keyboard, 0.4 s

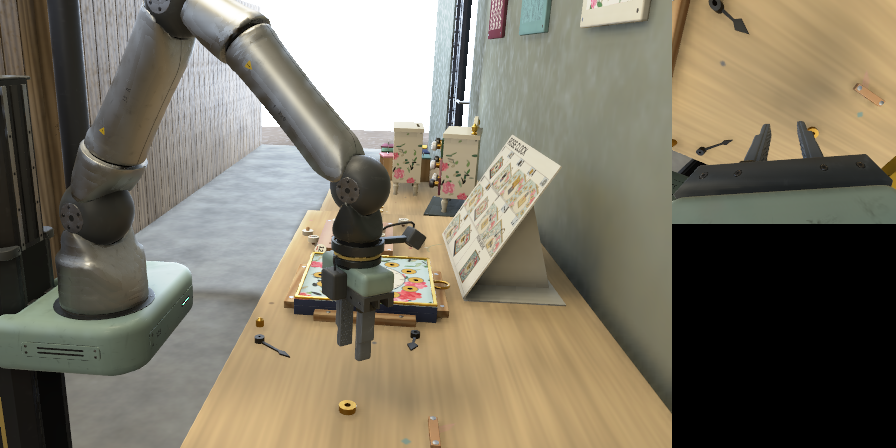R 34 389 760, -1 100 0, 50 1 -86, 37. Base. Camera 453, 1 28 96, 100 -3 0

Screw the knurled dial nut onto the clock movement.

> a7 f27 s57 q21
